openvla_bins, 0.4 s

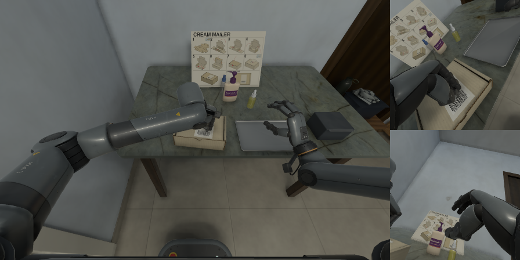R 270 -53 563, -46 -43 78, 9 -89 -44, 49, tips 17 14 124, 27 80 125, 6 80 124, -16 80 121. L 57 -10 659, 4 75 66, -46 60 -65, 0, tips 15 -38 121, 24 -50 125, 6 -49 123, -13 -50 121. Base. Head 0 50. Camera 1331, 0 -64 -76

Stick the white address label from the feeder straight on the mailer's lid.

128 128 128 128 128 128 132 128 128 128 128 128 128 128 128 128 128 128 128 128 128 129 137 117 139 0 128 128 128 128 128 128 128 128 128 128 128 128 128 128 128 128 128
